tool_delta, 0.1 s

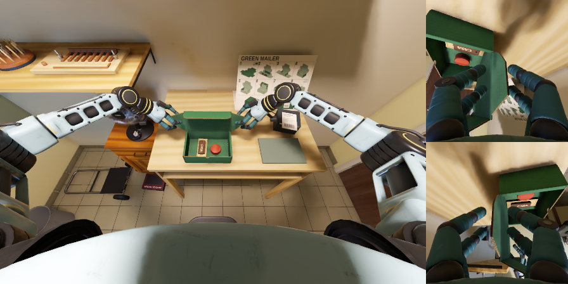R 128 500 427, -57 81 14, -22 2 -98, 31, tips 18 -23 131, 19 24 131, -19 24 131, -19 -25 131. L -171 500 428, 55 81 23, -36 -2 93, 31, tips 19 23 131, 19 -24 131, -19 -24 131, -19 25 131. Base. Head 0 58. Camera 1524, 0 85 53, 100 0 0

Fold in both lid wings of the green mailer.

R501500508500500500491t500505500i500495500m500495500r500504500 L500499508500500500491t500495500i500505500m500505500r500496500 B500500500
